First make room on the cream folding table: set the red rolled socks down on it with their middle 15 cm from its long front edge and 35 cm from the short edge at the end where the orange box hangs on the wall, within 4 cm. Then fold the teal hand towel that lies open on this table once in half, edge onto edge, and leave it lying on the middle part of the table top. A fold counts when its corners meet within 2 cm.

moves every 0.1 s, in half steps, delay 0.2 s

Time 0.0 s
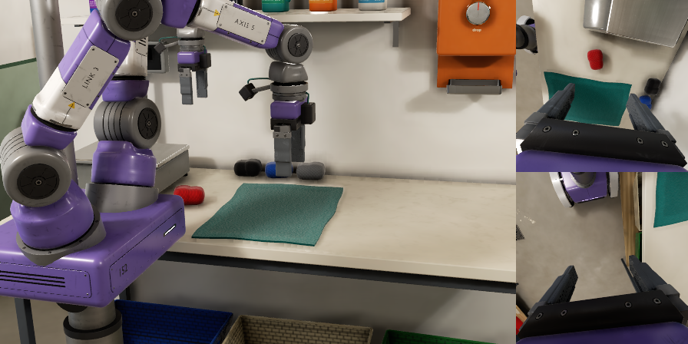C516 R512593563500600500530500595094e447514533 L456584706500600500530500595094e431502640

hold
L497512499499498498500
L492530496499494496500
L487552494499490492500
L482570491499486490497
L479582488498484488500
L479588488498484488500
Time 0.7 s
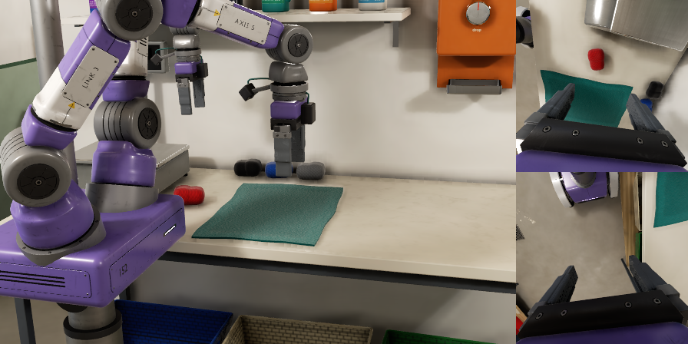C516 R512593563500600500530500595094e447514533 L454595705505600499523500597091e431502642

L478588491500484487500
L477588489499484485500
L477586489497484486500
L478584491498484488497
L482572491499486490500
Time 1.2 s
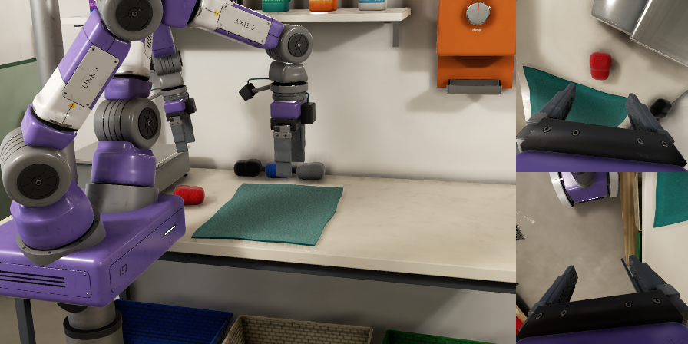C516 R512593563500600500530500595094e447514533 L448617702517599499509499600091e434505649

L487554494500490494500
L492532496501494496500
L497512499
hold
hold
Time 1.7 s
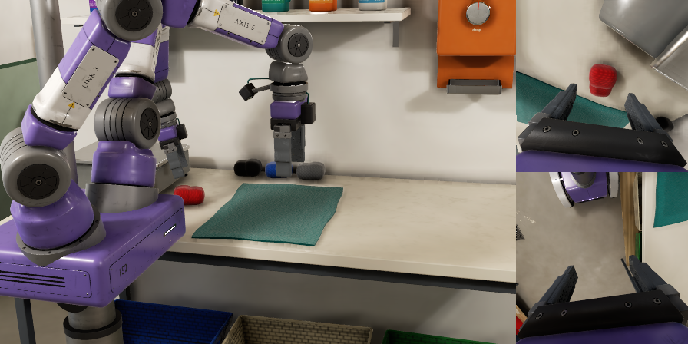C516 R512593563500600500530500595094e447514533 L444632700524597500499500600088e438512661

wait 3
L500502500
L504518499
L508536499500500500496
L513548502
L513556502500500500493
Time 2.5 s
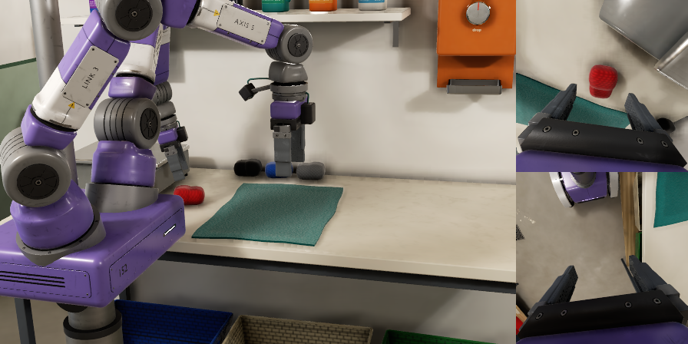C516 R512593563500600500530500595094e447514533 L445636700524597500500500600088e440514664

L513558502
L513556502e505538540
L511544501e500530532
L506530500
L504514501
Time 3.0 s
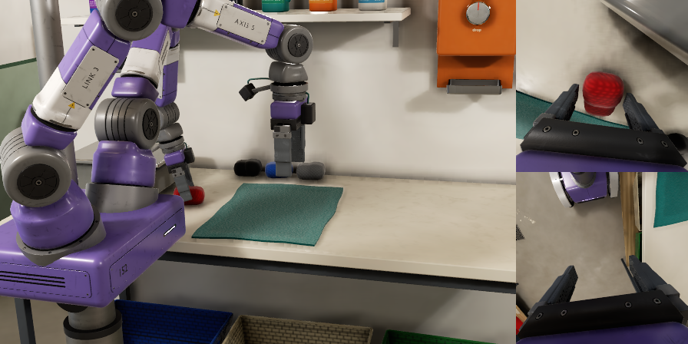C516 R512593563500600500530500595094e447514533 L449650701524597500500500600081e443523673

hold
L500500500
L500500500500500500460
L500500500500500500460
L500500500500500500460
hold
L500500500500500500468
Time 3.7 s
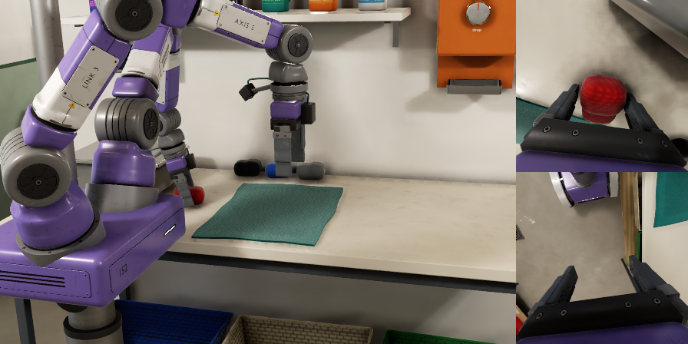C516 R512593563500600500530500595094e447514533 L449653701524597500500500600077e443526676

hold
hold
hold
hold
hold
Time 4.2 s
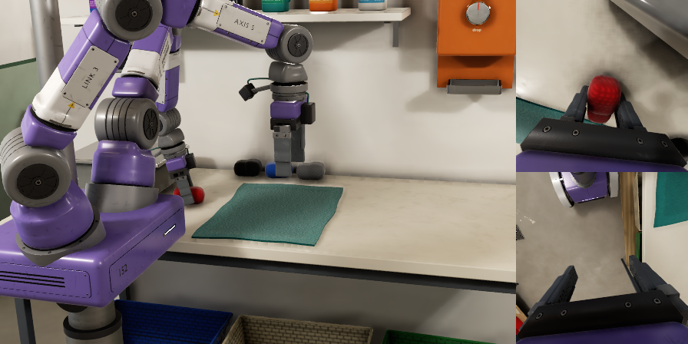C516 R512593563500600500530500595094e447514533 L449653701524597500499500600046e443525676

hold
L500502500500500500492
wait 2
L505478496500500500490
L513452494
L527432487
L545424476
L566440463
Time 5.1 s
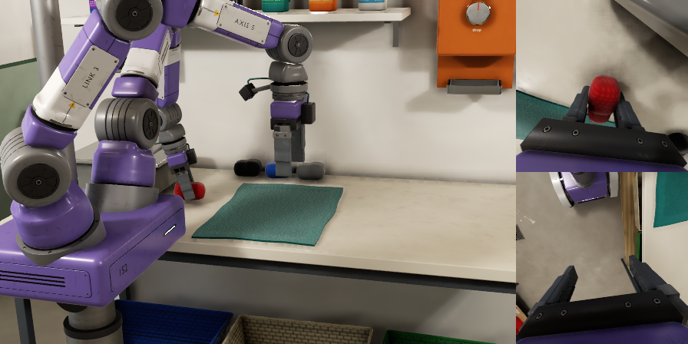C516 R512593563500600500530500595094e447514533 L451646700524597501499499600044e443518668

L582464455
L592486452499500498500
L595496451
L597500450499498498500
L595502451
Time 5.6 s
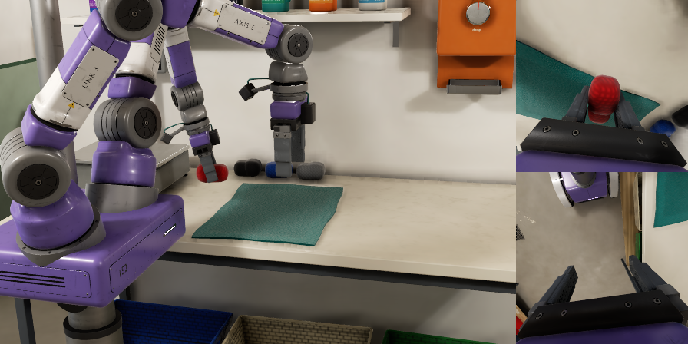C516 R512593563500600500530500595094e447514533 L472635689525597501500500600044e444511657

L595502449
L597500448499498498500
L595500449
L595500449
L597500448499500498500
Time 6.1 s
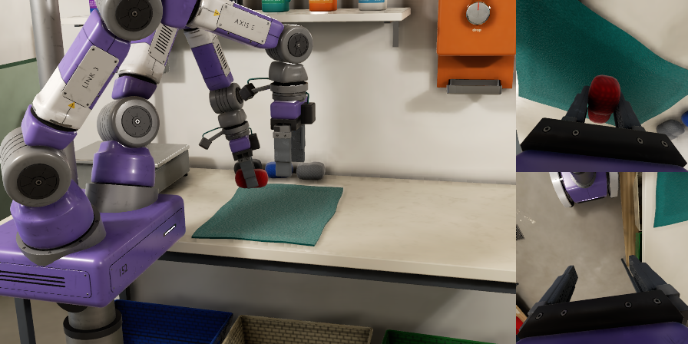C516 R512593563500600500530500595094e447514533 L496635676525597501499500600044e452512655

L597502448
L595502449499498498500
L595500449
L595500449
L595502449499500498500
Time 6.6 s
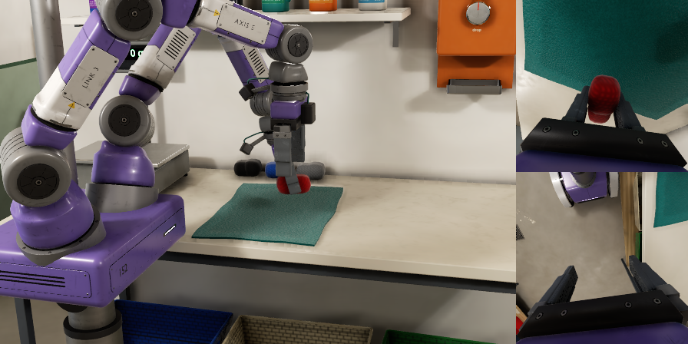C516 R512593563500600500530500595094e447514533 L522636662526597501498500600044e469517646

L595502449
L595502449501500497500
L595502449e549538445
L593500450499498498500e548544448
L593500450e543548454
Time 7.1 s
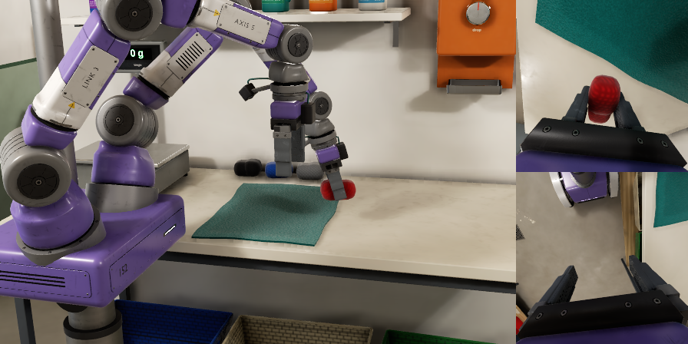C516 R512593563500600500530500595094e447514533 L551636647527596501498500600044e487527629

L595502451499500496500e543556458
L595504451e542564463
L593508452
L583520457501498497500
L570536464
